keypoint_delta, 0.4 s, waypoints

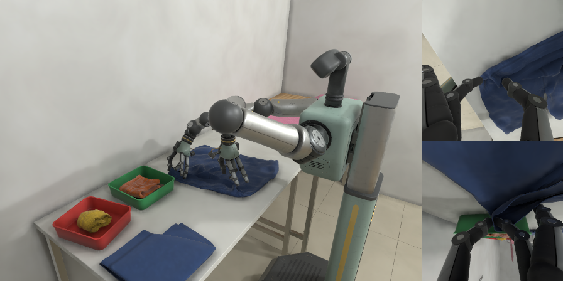R -196 713 1248, -47 74 -47, 76 7 -65, 0, tips 0 -8 146, 23 78 145, 0 8 148, -23 89 140. L 70 638 1075, 1 100 1, -53 0 85, 35, tips 0 27 145, 23 -101 130, 0 -25 146, -23 -103 129. Base. Camera 764, 0 41 91, 100 0 0

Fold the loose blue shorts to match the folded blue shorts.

R500500500t500527484i500500500m500459472r500500500 L508510507494501502512501503t500500500i500498499m500500500r500500500 B500500500
